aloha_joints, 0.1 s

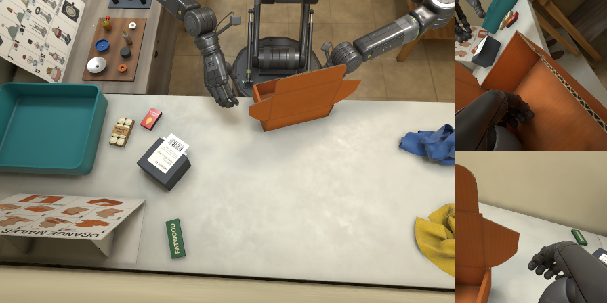R joints 113 62 -103 109 71 -40 67, 581 -200 908, 13 46 -88, 99 -3 13, 66, tips 15 6 124, 21 87 125, 4 88 125, -12 88 122, -27 87 110. L joints 98 32 -99 96 79 -40 -12, 556 26 778, 25 5 -97, -25 97 -2, 67, tips 15 -5 124, 21 -87 125, 4 -88 126, -12 -88 122, -27 -89 109. Torso joints 169. Base. Camera 1103 -159 1709, -37 -6 -93, -6 100 -4
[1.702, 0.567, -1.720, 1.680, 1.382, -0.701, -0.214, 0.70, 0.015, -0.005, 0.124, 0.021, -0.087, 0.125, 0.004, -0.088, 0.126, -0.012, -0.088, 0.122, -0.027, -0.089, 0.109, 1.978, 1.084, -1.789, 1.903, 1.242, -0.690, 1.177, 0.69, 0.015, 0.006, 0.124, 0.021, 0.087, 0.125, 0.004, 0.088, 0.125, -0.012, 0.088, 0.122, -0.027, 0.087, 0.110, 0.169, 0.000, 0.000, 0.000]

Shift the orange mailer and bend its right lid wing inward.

[1.677, 0.572, -1.727, 1.670, 1.384, -0.679, -0.236, 0.54, 0.016, -0.015, 0.124, 0.021, -0.082, 0.125, 0.004, -0.085, 0.125, -0.012, -0.088, 0.122, -0.027, -0.089, 0.109, 1.971, 1.058, -1.789, 1.847, 1.324, -0.659, 1.071, 0.69, 0.015, 0.006, 0.124, 0.021, 0.087, 0.125, 0.004, 0.087, 0.125, -0.012, 0.088, 0.122, -0.028, 0.090, 0.109, 0.169, 0.000, 0.000, 0.000]
